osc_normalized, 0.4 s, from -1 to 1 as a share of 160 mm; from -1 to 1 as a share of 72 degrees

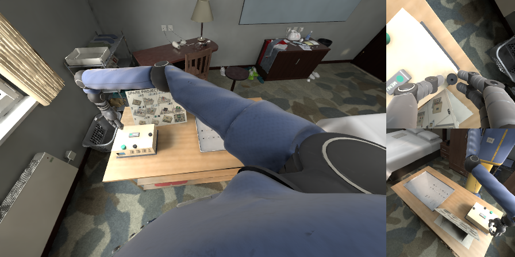R 866 200 926, 0 0 -100, 88 48 0, 27, tips 0 -26 176, 15 24 178, -15 24 178. Base. Head -26 53. Camera 126 -33 1650, 54 -26 -80, -43 -90 0

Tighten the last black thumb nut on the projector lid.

[0.010, -0.005, -0.005, 0.001, 0.000, 0.588, 0.63, 0.000, 0.000, 0.000, 0.000, 0.000, 0.000, 0.000, 0.000, 0.000, 0.000, 0.000, 0.000, 0.000, 0.000]
